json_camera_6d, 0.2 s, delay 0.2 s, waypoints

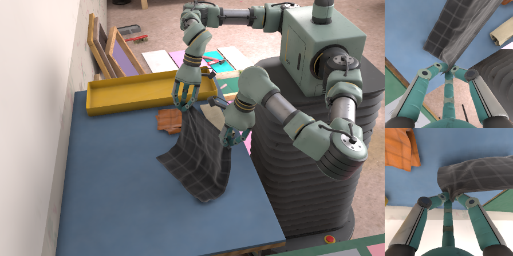R -35 -77 1332, -21 89 41, -4 41 -91, 0, tips 0 -7 147, 7 6 149, -7 1 148. L 111 37 1175, -20 66 72, -11 -75 65, 0, tips 0 6 148, 9 -6 149, -6 -3 149. Base. Camera 961, -5 -78 -62
{"right": {"position": [-0.035, -0.077, 1.332], "rotation": [0.976, 0.210, 0.057, -0.036, 0.412, -0.910], "gripper": 0.000, "thumb": [0.000, -0.007, 0.147], "index": [0.007, 0.006, 0.149], "middle": [-0.007, 0.001, 0.148]}, "left": {"position": [0.111, 0.037, 1.175], "rotation": [-0.973, -0.051, -0.226, -0.113, -0.747, 0.655], "gripper": 0.000, "thumb": [0.000, 0.006, 0.148], "index": [0.009, -0.006, 0.149], "middle": [-0.006, -0.003, 0.149]}, "base": [0.000, 0.000, 0.000]}

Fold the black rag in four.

{"right": {"position": [-0.021, -0.070, 1.350], "rotation": [0.983, 0.172, 0.061, -0.017, 0.417, -0.909], "gripper": 0.017, "thumb": [0.000, 0.011, 0.137], "index": [-0.017, -0.010, 0.132], "middle": [0.016, -0.009, 0.131]}, "left": {"position": [0.125, 0.044, 1.193], "rotation": [-0.972, -0.059, -0.229, -0.110, -0.744, 0.659], "gripper": 0.019, "thumb": [0.000, -0.013, 0.137], "index": [-0.015, 0.009, 0.133], "middle": [0.019, 0.011, 0.132]}, "base": [0.000, 0.000, 0.000]}
